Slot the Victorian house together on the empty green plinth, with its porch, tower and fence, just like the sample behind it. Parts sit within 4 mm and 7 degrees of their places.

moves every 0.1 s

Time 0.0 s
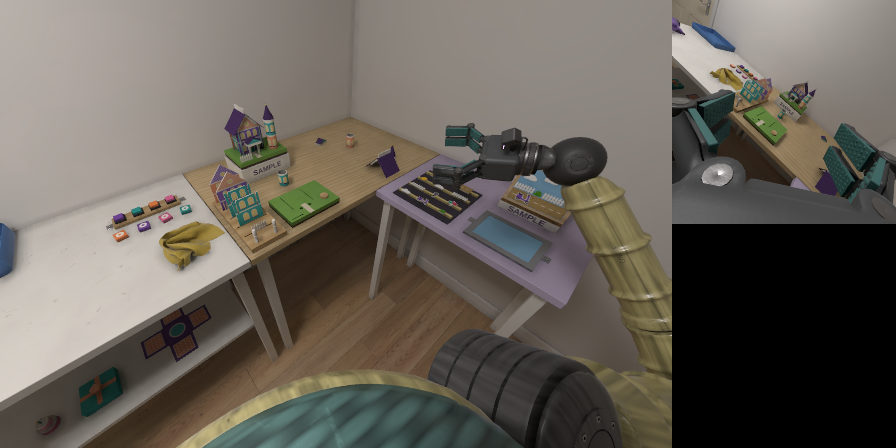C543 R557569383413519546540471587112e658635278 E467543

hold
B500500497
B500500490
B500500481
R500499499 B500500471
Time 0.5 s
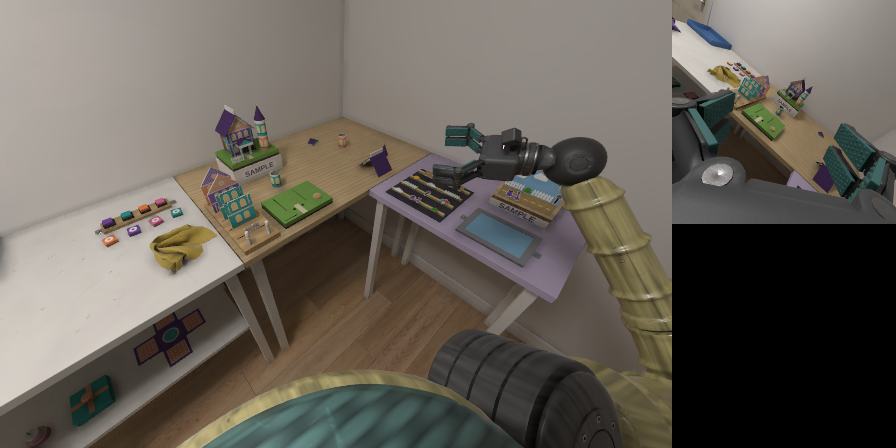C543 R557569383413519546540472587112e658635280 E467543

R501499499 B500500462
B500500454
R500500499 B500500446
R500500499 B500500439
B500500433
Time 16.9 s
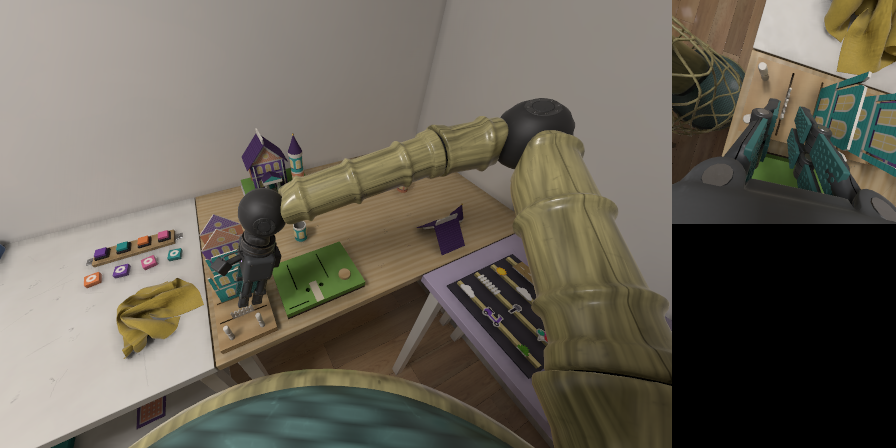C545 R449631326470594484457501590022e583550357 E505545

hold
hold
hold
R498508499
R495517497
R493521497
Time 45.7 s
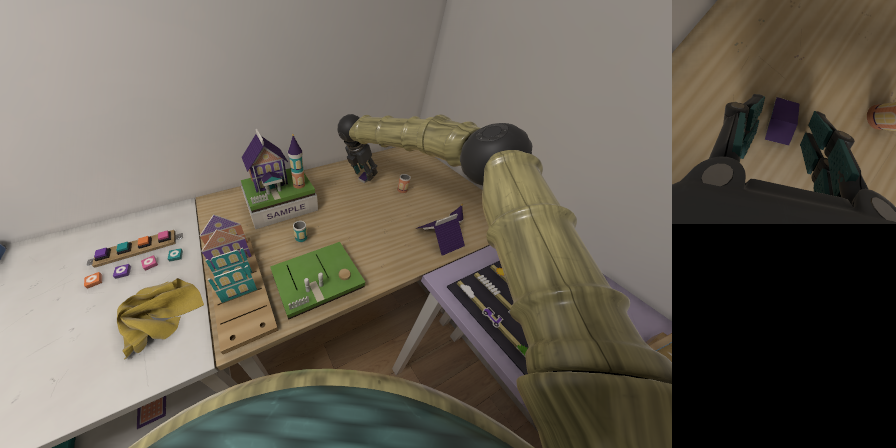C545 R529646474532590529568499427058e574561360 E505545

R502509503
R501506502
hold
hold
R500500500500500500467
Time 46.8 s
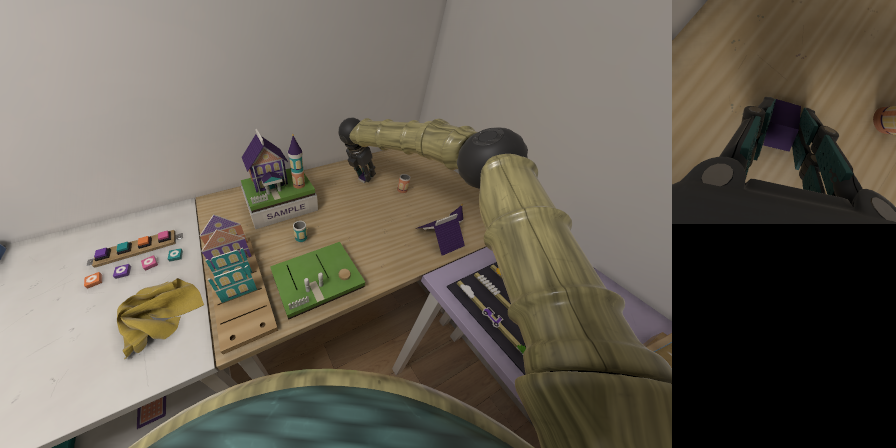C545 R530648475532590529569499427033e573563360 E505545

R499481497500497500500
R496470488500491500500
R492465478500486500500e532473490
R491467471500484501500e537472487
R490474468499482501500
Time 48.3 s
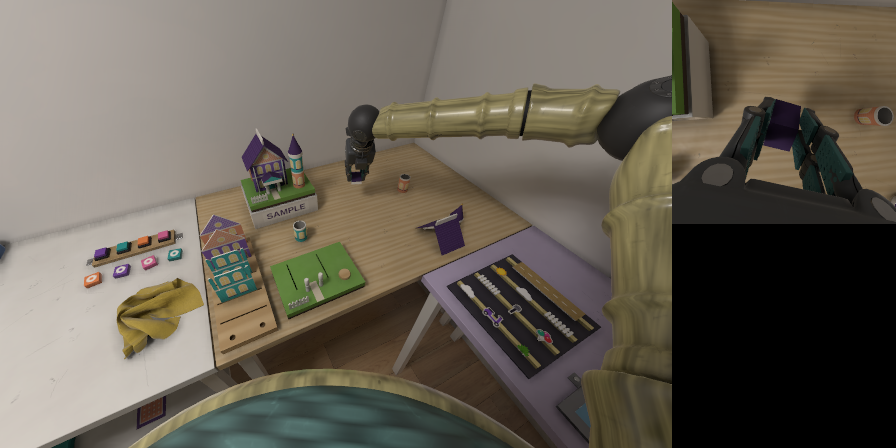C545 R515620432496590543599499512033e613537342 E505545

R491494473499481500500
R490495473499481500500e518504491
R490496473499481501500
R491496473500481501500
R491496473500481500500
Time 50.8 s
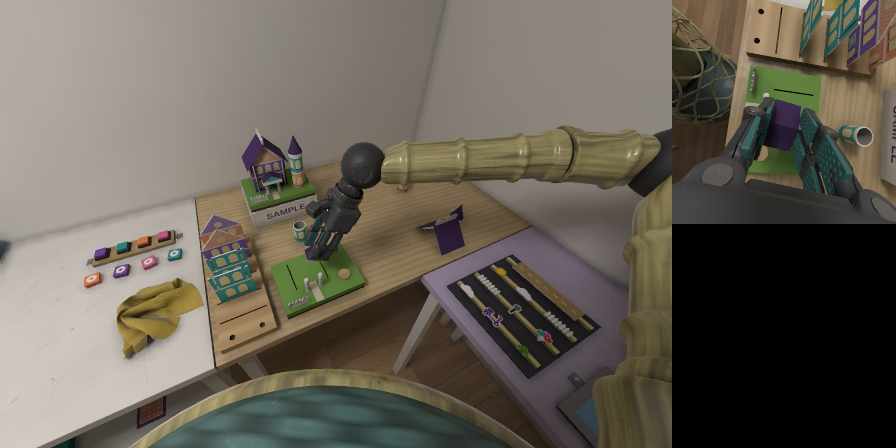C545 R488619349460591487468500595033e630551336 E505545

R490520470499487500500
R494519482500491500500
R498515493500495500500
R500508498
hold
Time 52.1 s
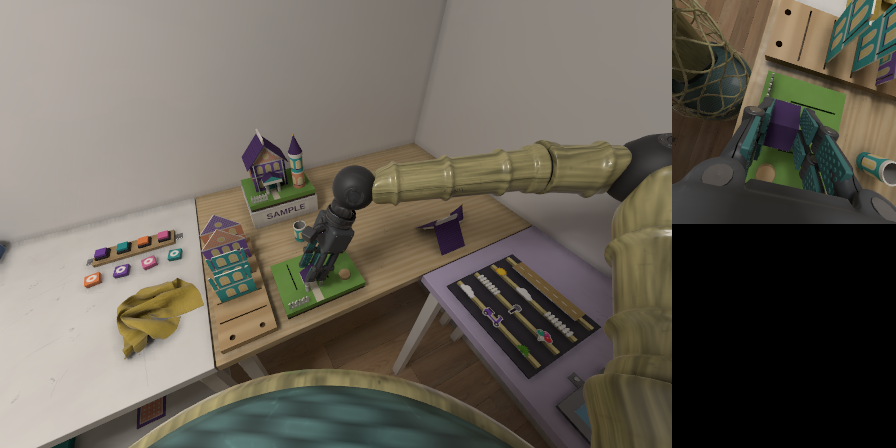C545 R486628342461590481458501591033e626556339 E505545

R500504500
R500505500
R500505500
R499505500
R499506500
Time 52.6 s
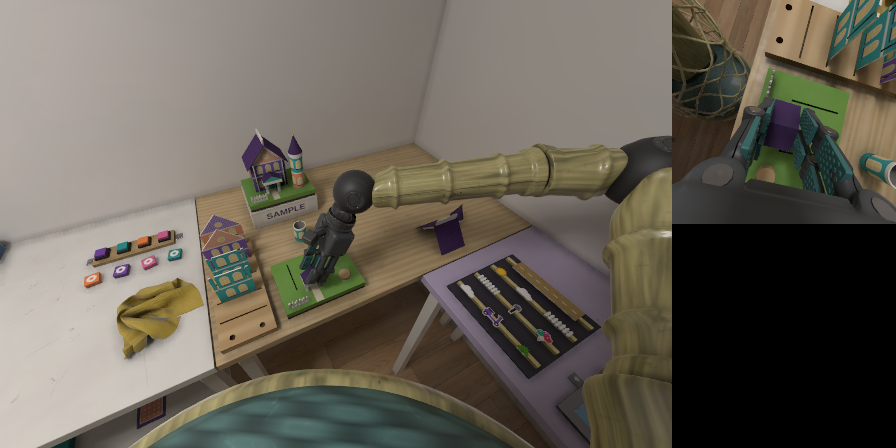C545 R486630342461590482458501591033e626558340 E505545

hold
R500500500
hold
hold
hold
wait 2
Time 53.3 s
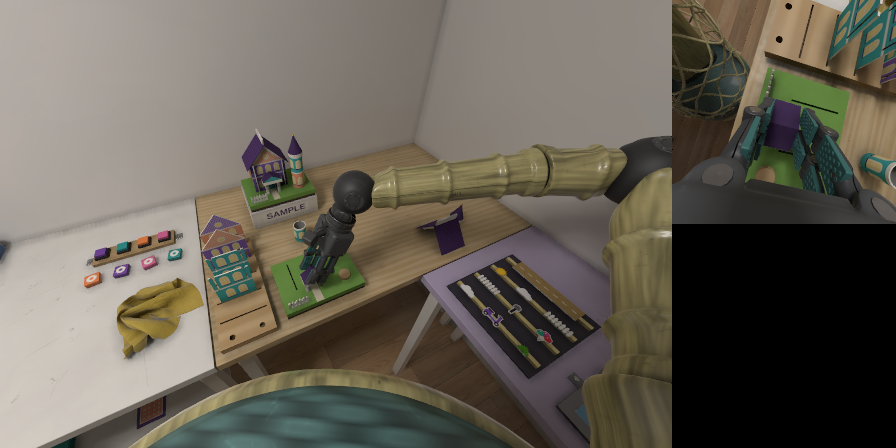C545 R486630342461590482458501591033e626558340 E505545

R500500499500500500512
hold
hold
hold
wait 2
R503491502
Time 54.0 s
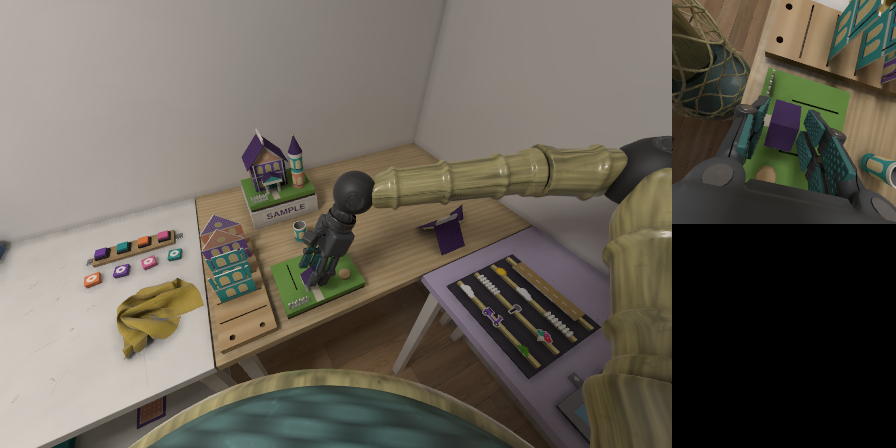C545 R486630342461590482458501591046e626558339 E505545

R508481505
R517473511500503500500
R525469518500505500520
R530473527500507500500
R533481534500510500500
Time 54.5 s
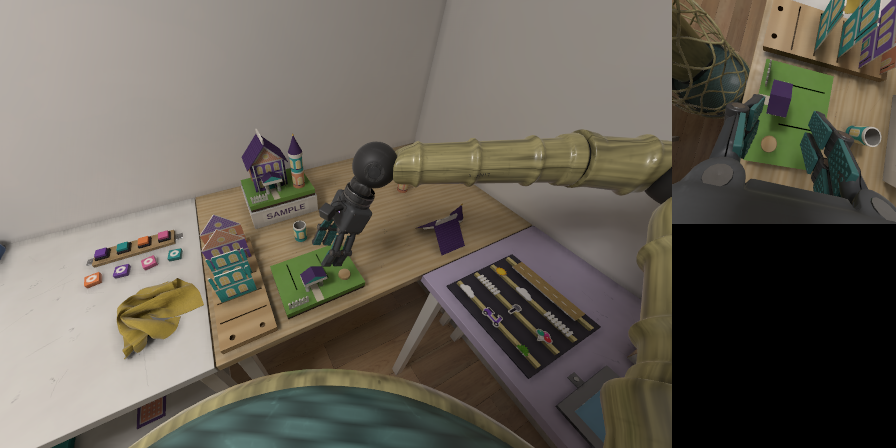C545 R496617350460590485465500593065e636552331 E505545

R534487537500511500500
R534490538500512500500
R534493538500513500500e520504482
R534495539500514500500
R534496540500515500500
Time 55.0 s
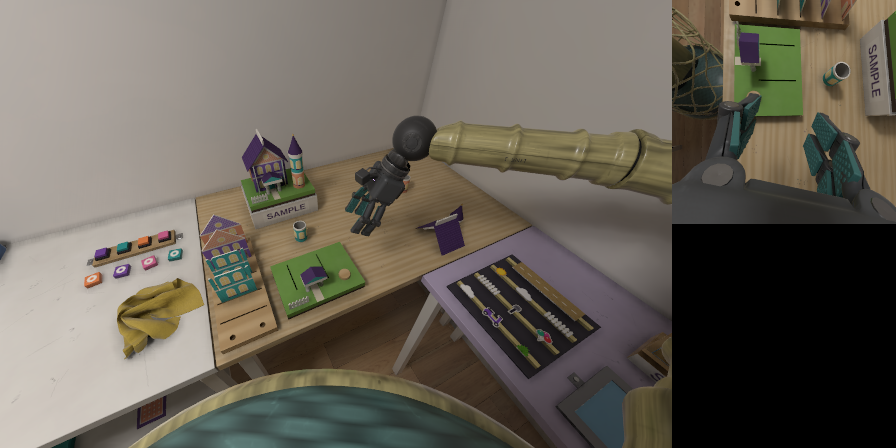C545 R515612371457590494488501599066e648553320 E505545

R533496540501515500500
R533498540501516500500
R532499540501517500500
R532500541501517500500
R533501541500516500500
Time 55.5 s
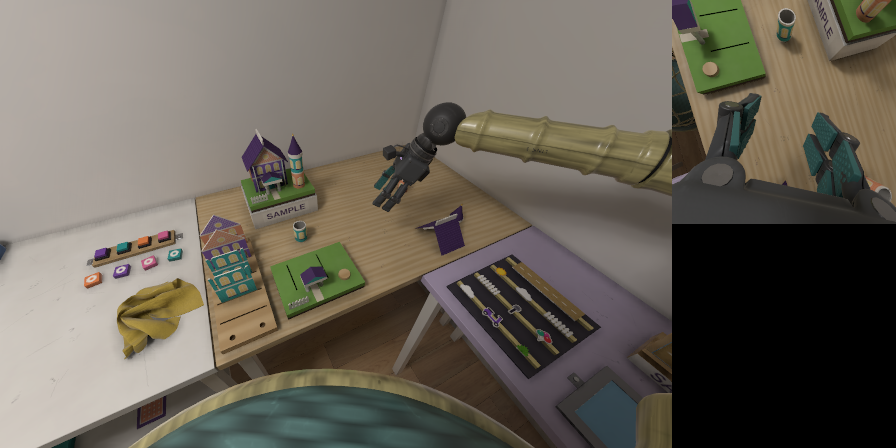C545 R534611394456590508518500598066e653553314 E505545

R532502541500516500500
R531502542501517500500e502505499
R531503542501516500500e501505500
R531505542501516500500
R530507542501515500500
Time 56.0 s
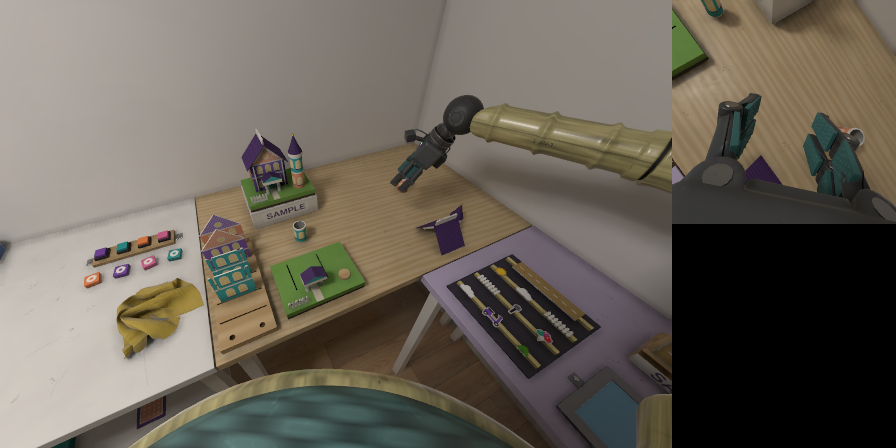C545 R552613417460589520547501588066e654554314 E505545

R529508542501514500500
R528510542501514500500
R527511542501513500500
R525515543501512500500
R521518542501511500500
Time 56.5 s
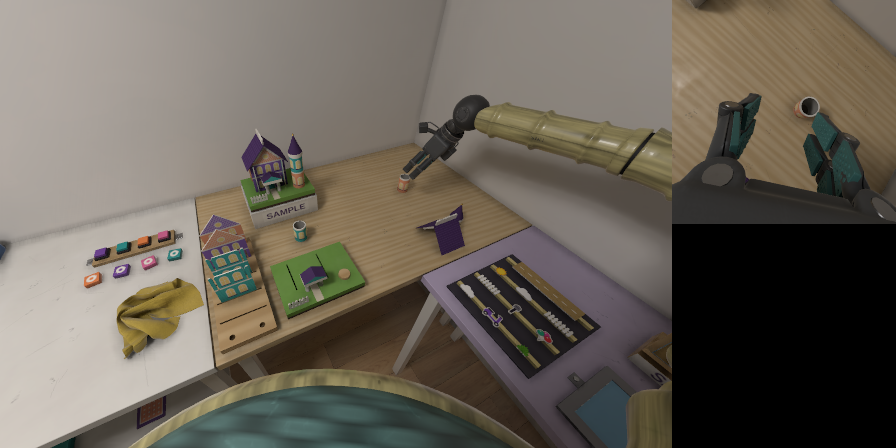C545 R568619440466589530567501574066e649556320 E505545

R514522535501509499500
R506523527501506499500
R499519517
R495514508501501500500
R496507502
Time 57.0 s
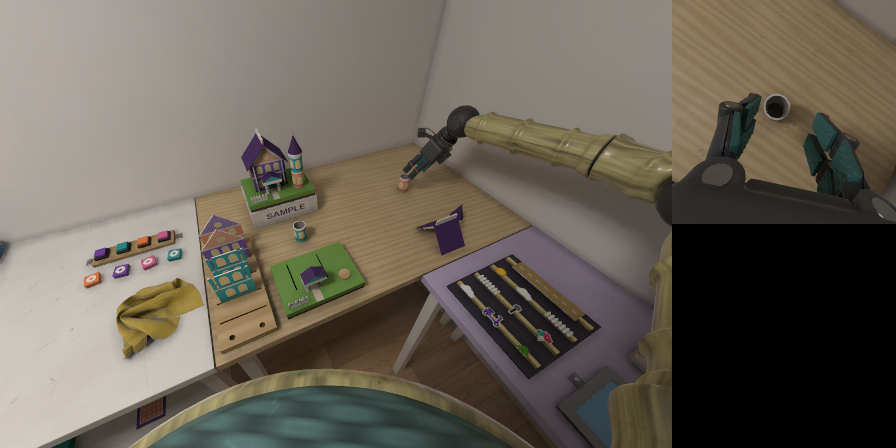C545 R572629453469589533574501567066e643561327 E505545

R498502500
hold
hold
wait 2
R498499500
hold
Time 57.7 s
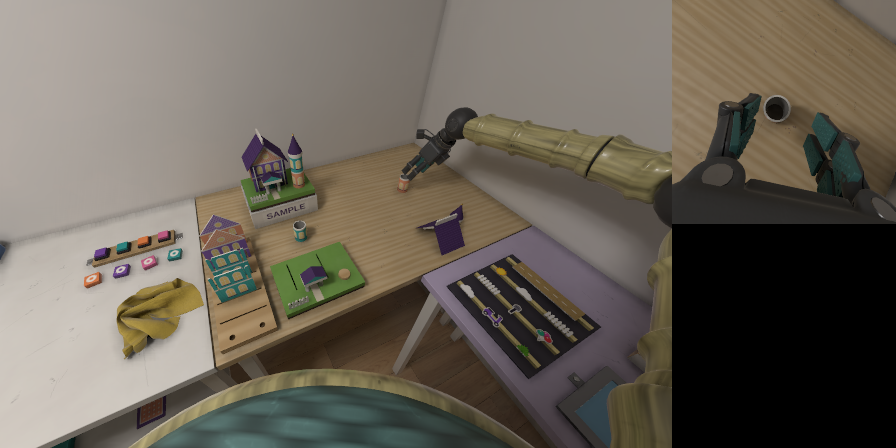C545 R571630453469589534574500567066e643561327 E505545

hold
hold
R494506499
R489513499500501500500
R488520502
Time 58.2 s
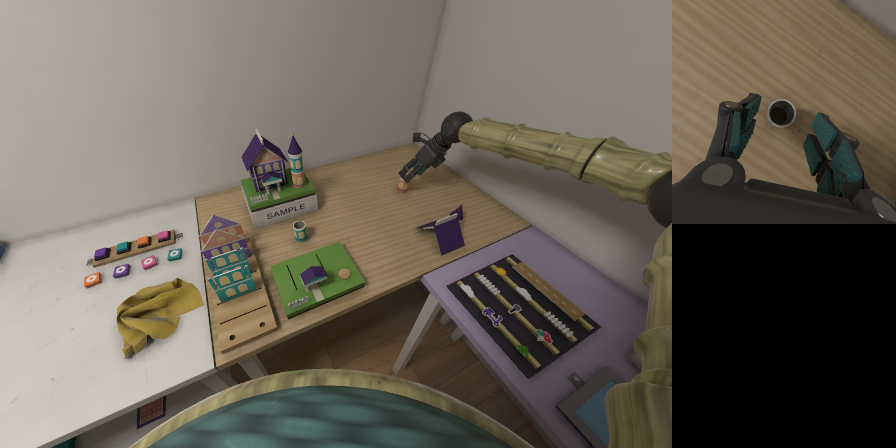C545 R568634453469589534575500566066e642562328 E505545

R489522505
R491520507
R493515506
R495511504
R497507503
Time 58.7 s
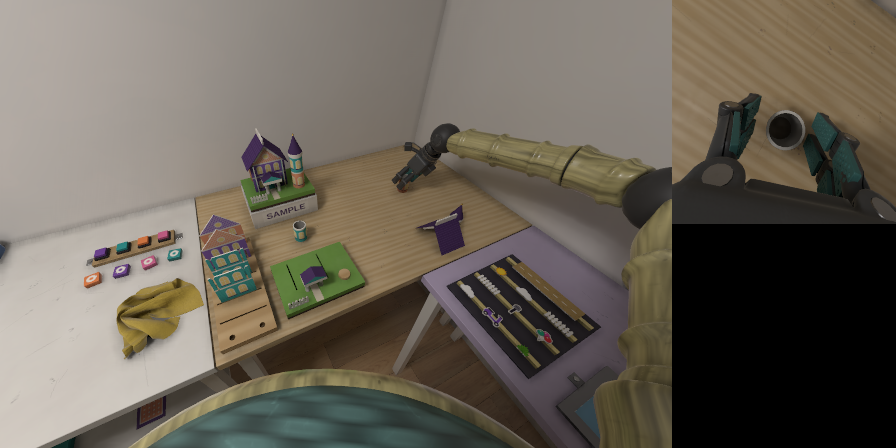C545 R564643456469589534575501566066e638566332 E505545

hold
hold
R500499499500500500466
hold
R499500500
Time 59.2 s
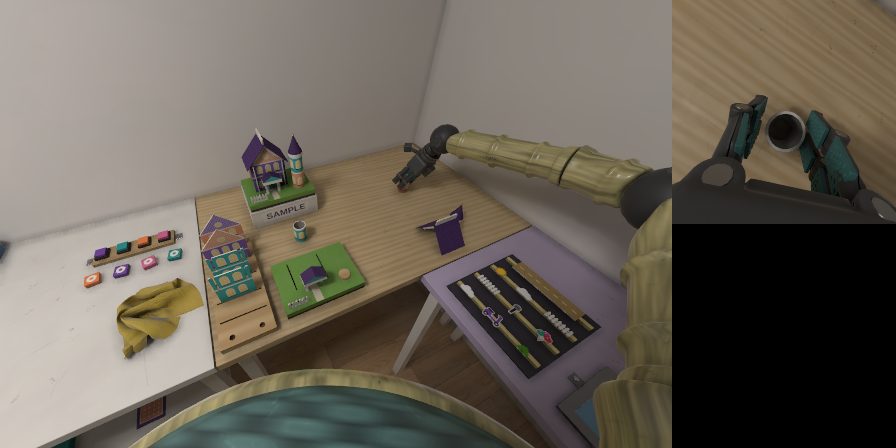C545 R564643456469589534575501566041e637567332 E505545

hold
hold
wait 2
R500500500500500500490
hold
hold
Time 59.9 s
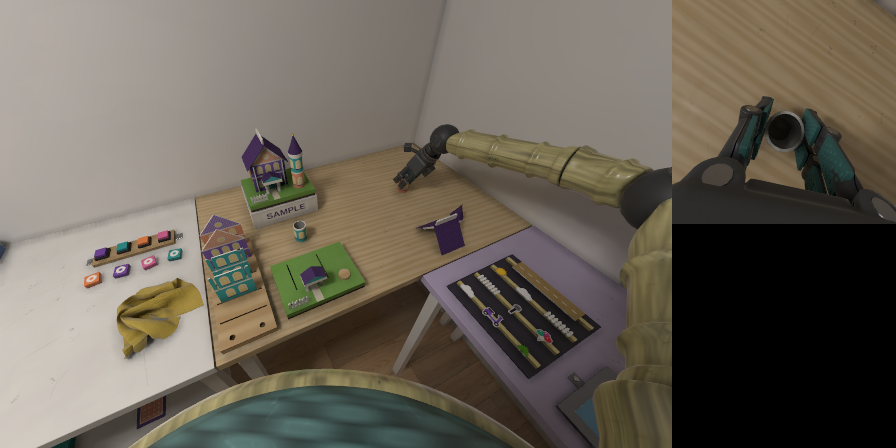C545 R564643457469589534575501566038e637567332 E505545

hold
hold
hold
R499492499
R498483497e503495497
R491472486
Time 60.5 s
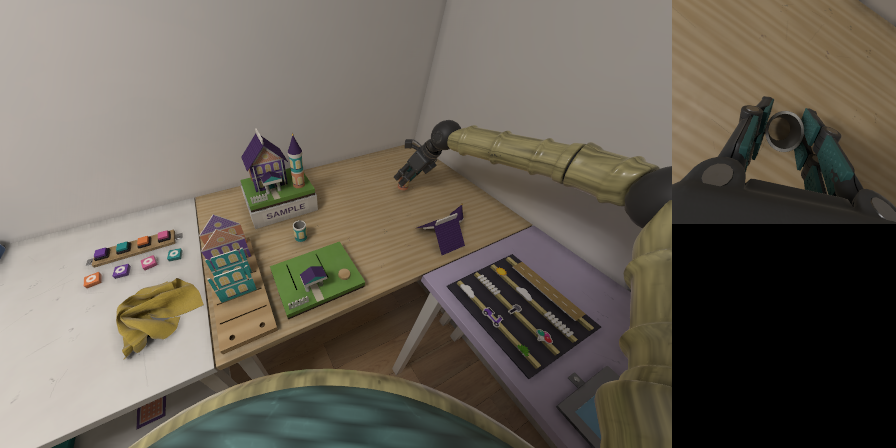C545 R564639455469589534575501566037e638565332 E505545

R484467474
R479470464500501499500
R476477458
R474483455499501500500
R473486454
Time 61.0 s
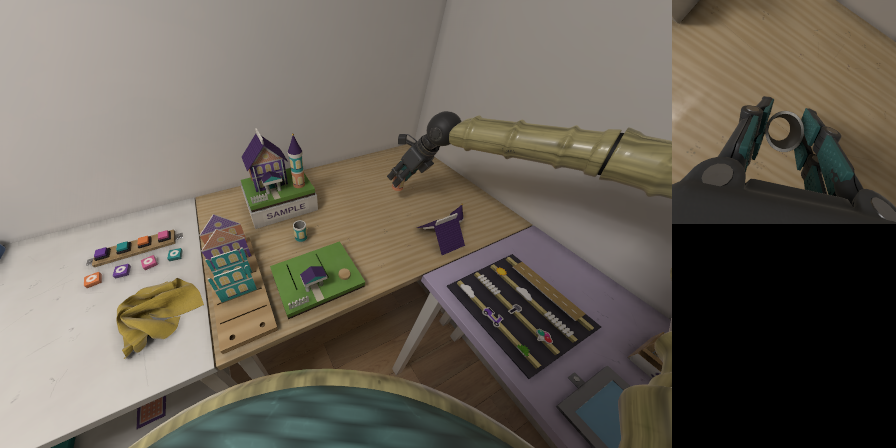C545 R552625434471589536576499565037e645554324 E505545

R473488454499501500500e510488487
R473491453499501500500
R472493453500501500500
R472494453500502500500
R472495453
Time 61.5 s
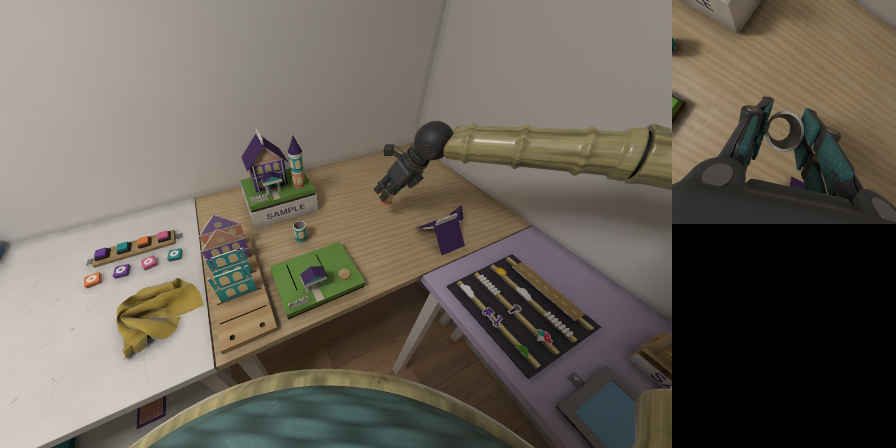C545 R537621409472589537578499562037e649547317 E505545

R472497453499501500500e502493496
R472498453499501500500e500495499
R473500453499501500500
R473501453499501500500
R472502453500502500500
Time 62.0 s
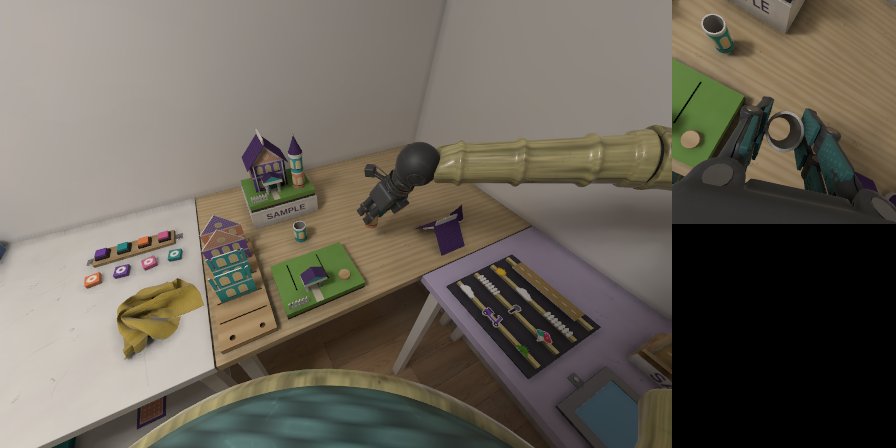C545 R523620383473589538580499560037e648543317 E505545

R472504453
R473506454499501500500e489497511
R473509455e485501515
R474513456499501500500e483501518
R478517463e481505519
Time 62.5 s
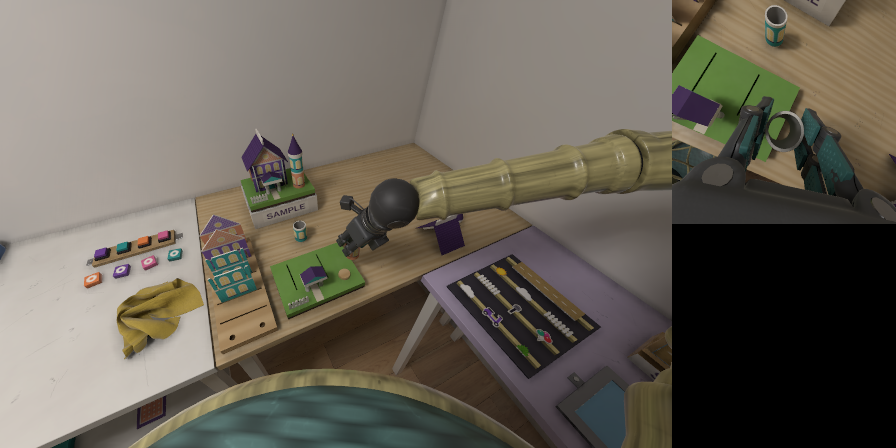C545 R509624360474589538581499558037e640541324 E505545

R483520471
R490519483
R496515494
R499507499
R500502500
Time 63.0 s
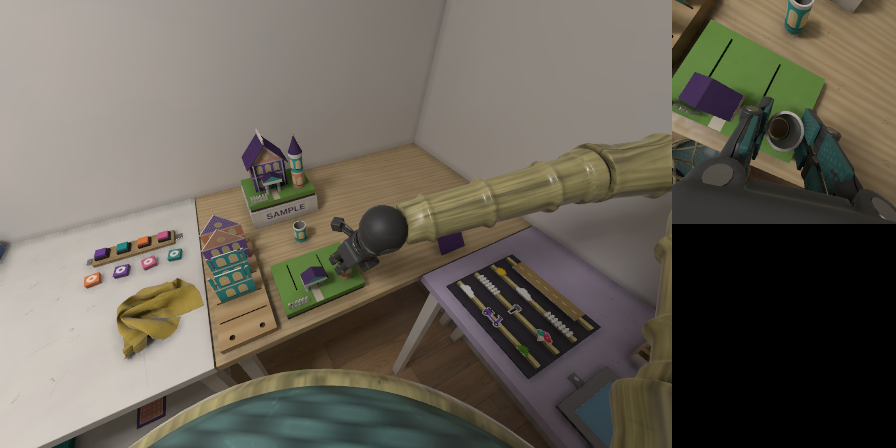C545 R505633351474589538581499558037e635545330 E505545

hold
R500500500
hold
hold
R500500500
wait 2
R500500500
R500501500501500500500
R500502499501501499500
R499503499
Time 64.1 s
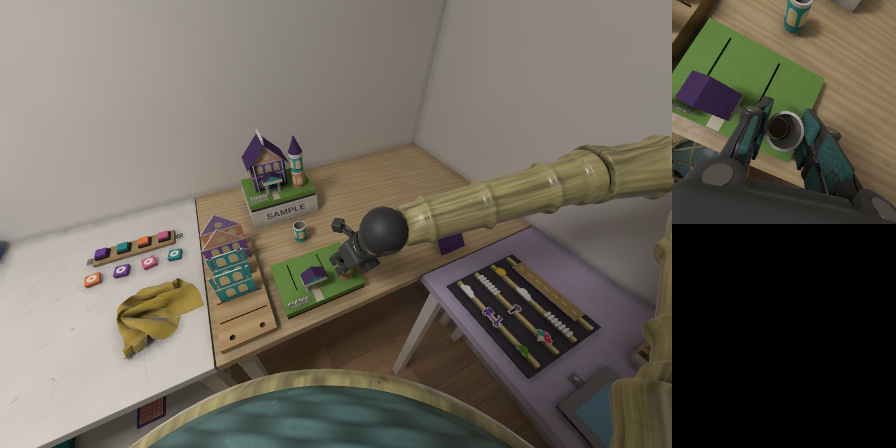C545 R505633351474589538582499558037e635545330 E505545

R499503500
R500504500
R500505500
R500505500
R499506500
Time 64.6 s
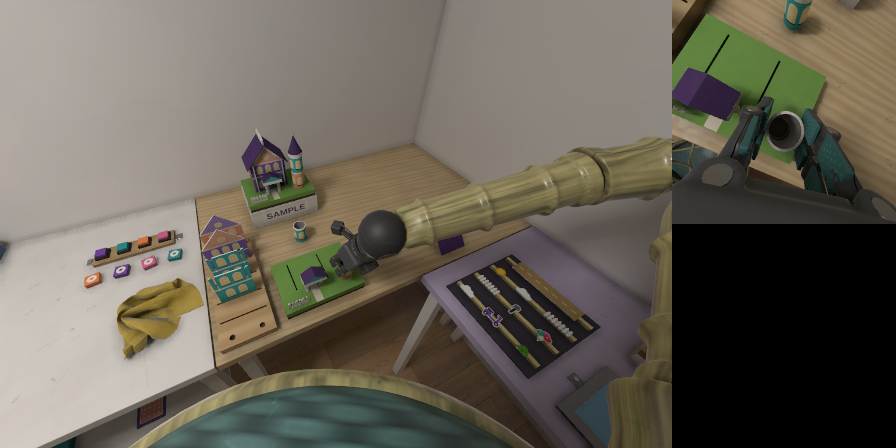C545 R505635351475589539582498557037e634546331 E505545

R499500500
hold
hold
hold
hold
hold
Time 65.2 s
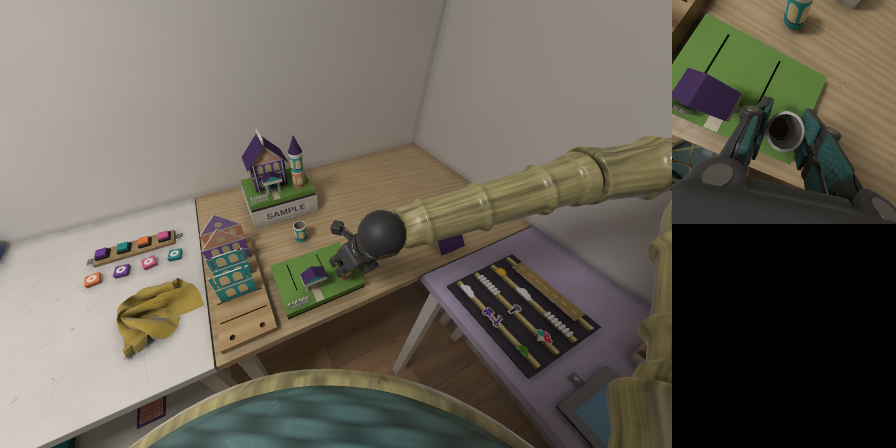C545 R505635351475589539582498557037e634546331 E505545

R499495500501499499500
R499492500
R499494500
hold
hold
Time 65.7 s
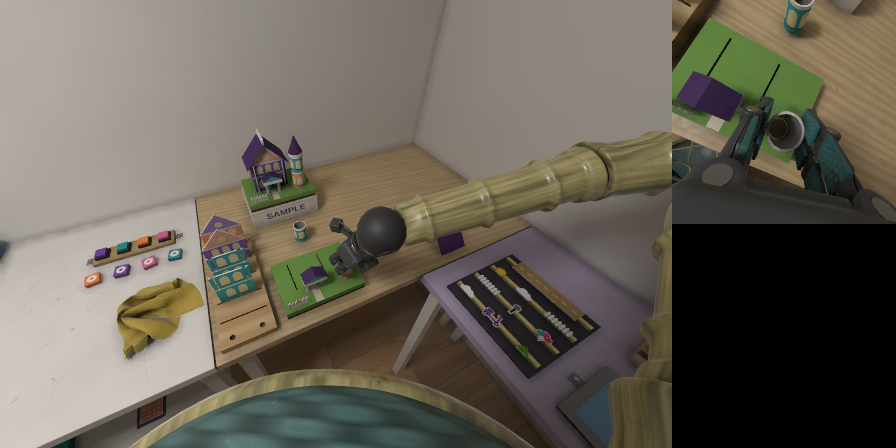C545 R505632351475589539581497558037e634544331 E505545

hold
hold
R500501500
R500502500
R500503500
R499503500
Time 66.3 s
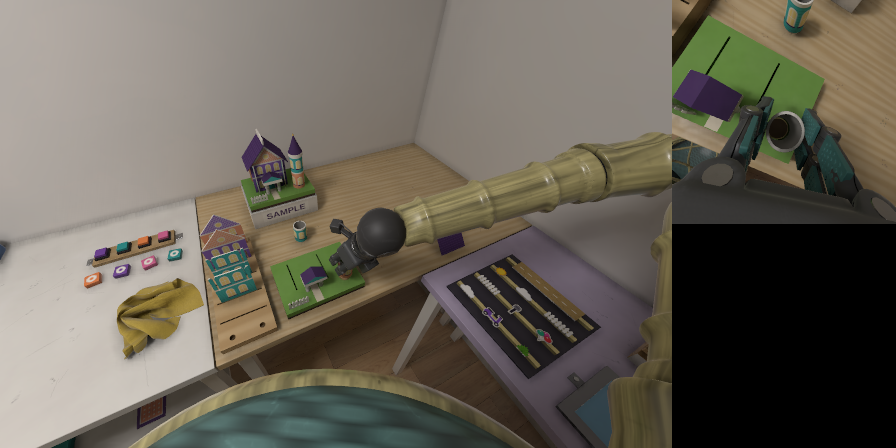C545 R505634352475589539581497558037e634544331 E505545

R499504500
R500505500
R500505500
R500505500
R500507500
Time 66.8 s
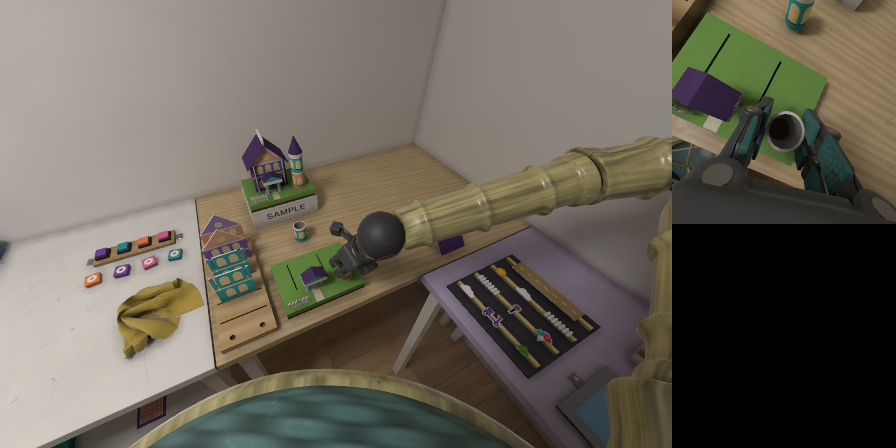C545 R505635352475588539581497558037e634546332 E505545

R500500500
hold
hold
R500500501500500500500
hold
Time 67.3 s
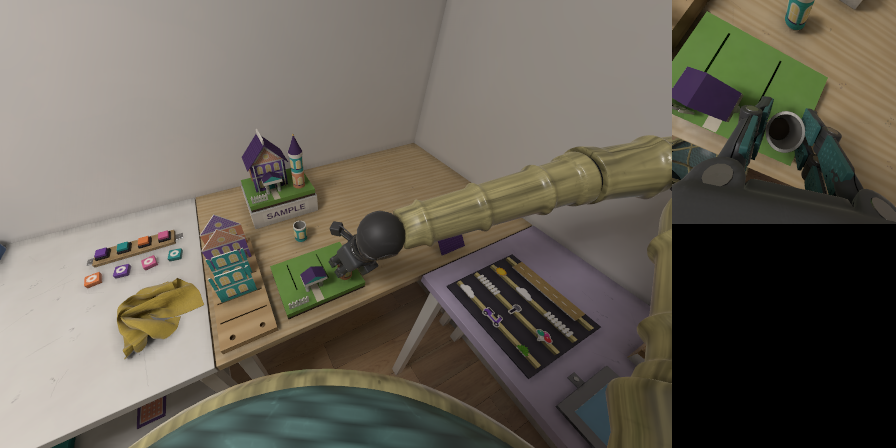C545 R505635351475589539581498558038e633546332 E505545

hold
R500497500
R500494500
R500493500
R499494500
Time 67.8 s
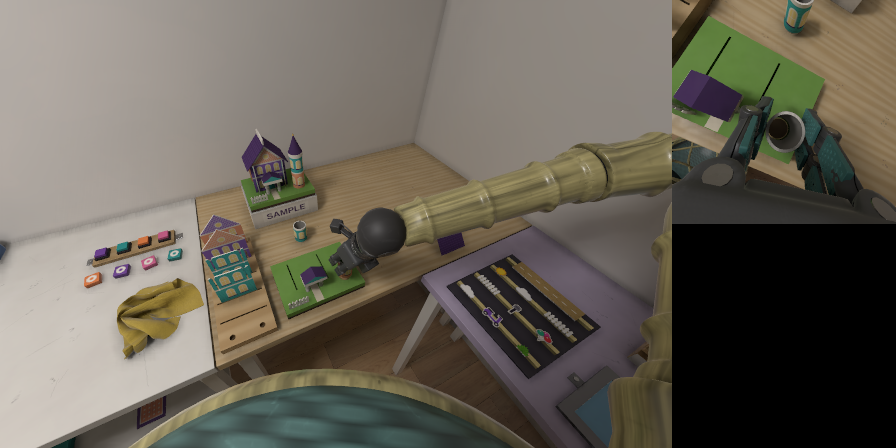C545 R505633352475589539581497558038e634544331 E505545

hold
hold
R500500500
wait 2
R500501500499500500500
R500502500
R500502500
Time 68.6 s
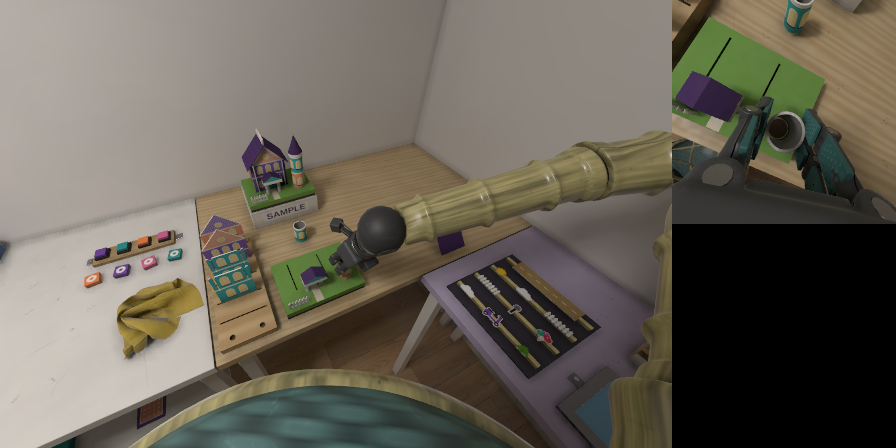C545 R505633352475589538581498558038e634544331 E505545

R499503500
R499504500
R500505500
R500505500
R500505499
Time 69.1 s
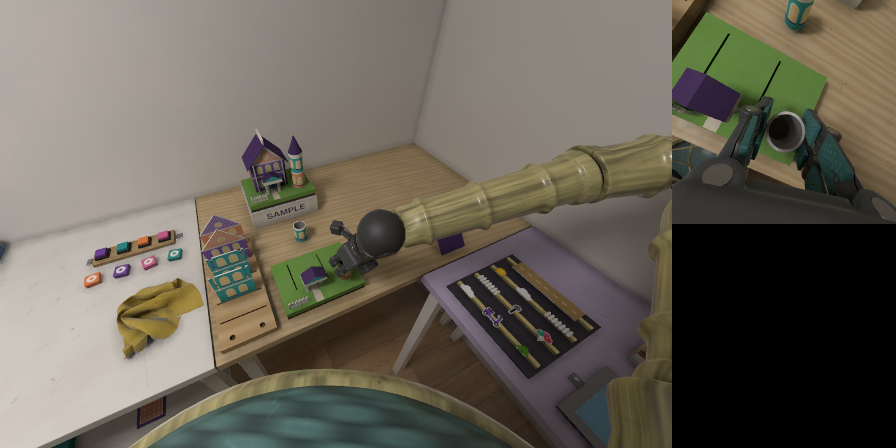C545 R505635352475589538581498558038e633545331 E505545

R500506500
R500508500
R500505501
R500500500
hold
hold
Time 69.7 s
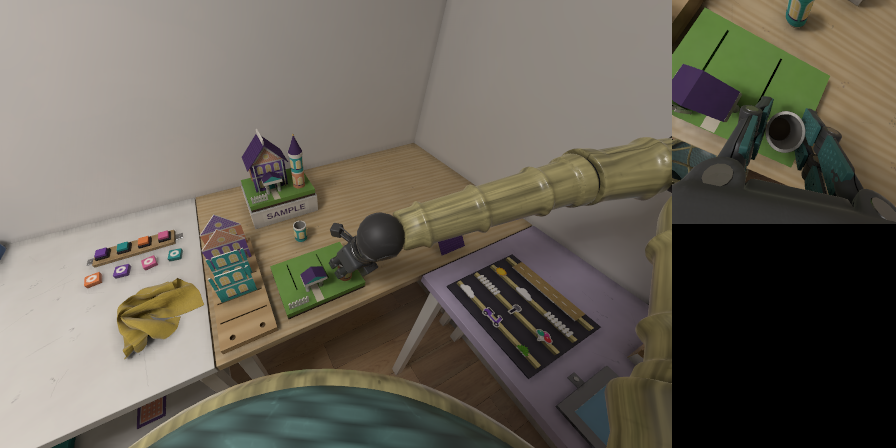C545 R505637352475589538581498558038e633546332 E505545

hold
hold
hold
R500500500500500500516
hold
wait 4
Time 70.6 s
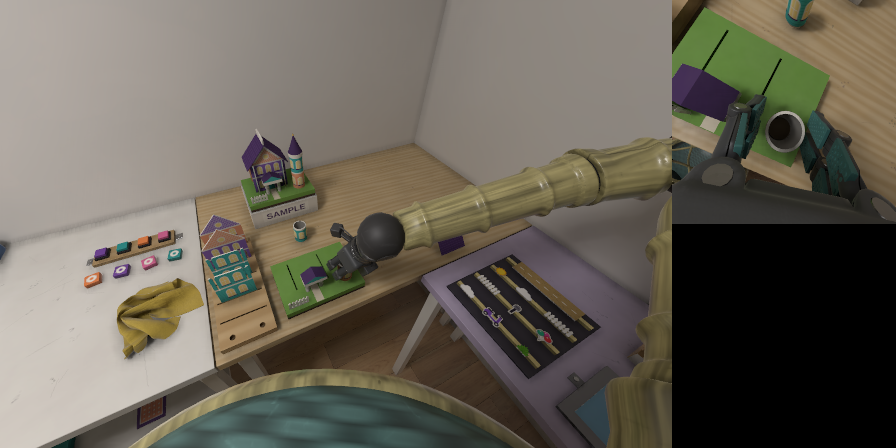C545 R505637352475589538581498558054e633546332 E505545

R502491497
R504481492
R505469486500497500500
R502462483500493499476
R491464485500488499500e501477489
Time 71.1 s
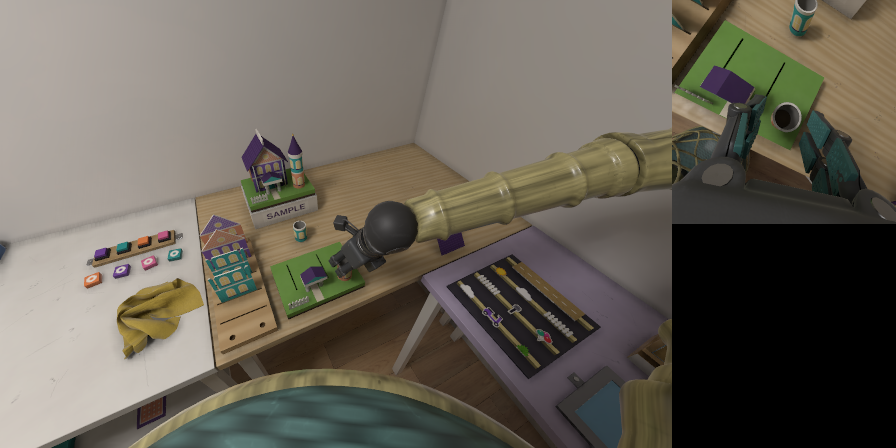C545 R506625346473589537578498562054e637537326 E505545

R478471489499484499500
R472479493499483499500
R471484496499482499500
R472488496499482499500
R473490497499482500500
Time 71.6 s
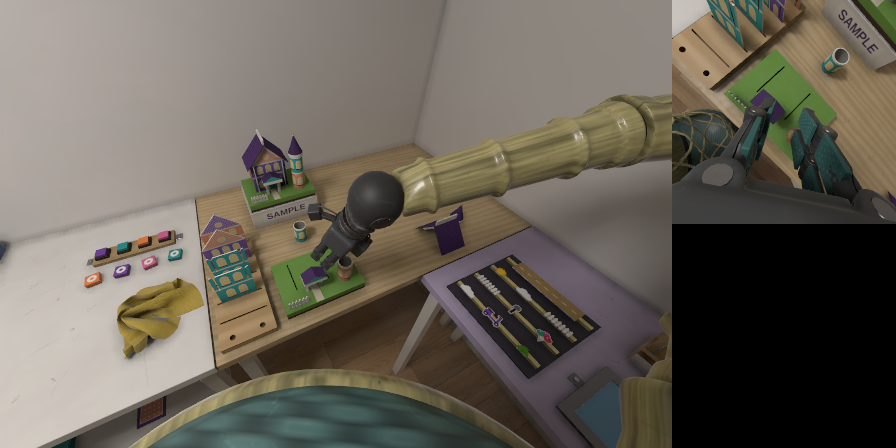C545 R494614343466590527557497582032e629529328 E505545

R473491498499482500500e484501512
R473492498499482499500e482503514
R474494498499482499500
R474495498500483500500
R474496498500483500500
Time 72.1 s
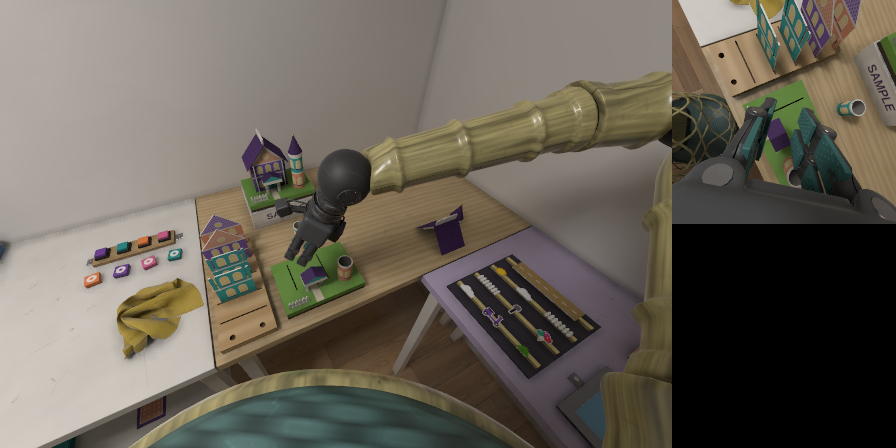C545 R478609341460591512524498597030e619529336 E505545

R473496499499482499500
R472497499499482499500
R472498499499482499500
R472498499500482499500
R471500499500483499500
